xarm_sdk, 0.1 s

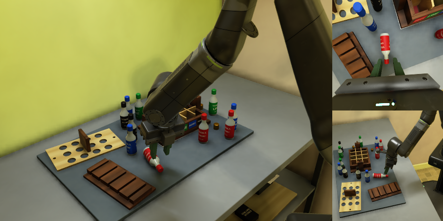R 484 -301 81, 12 -22 -97, -86 -51 1, 30. Base. Camera 396 431 621, 8 -87 -48, -100 -8 -2
arm.set_servo_cartesian([484.3, -301.4, 80.9, 179.7, -14.7, -59.5])
arm.set_gripper_position(235)
base.move(0.0, 0.0, 0.0)

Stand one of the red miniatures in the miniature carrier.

arm.set_servo_cartesian([483.9, -292.3, 69.0, 179.8, -14.7, -59.6])
base.move(0.0, 0.2, 0.0)
